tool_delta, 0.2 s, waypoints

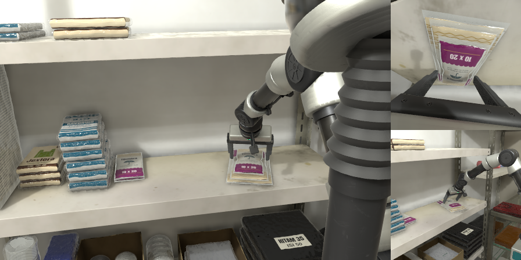R 181 458 1089, 11 77 63, -99 0 16, 112. Camera 1602, -1 31 95, 100 2 0

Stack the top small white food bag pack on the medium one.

R490497472500500500500
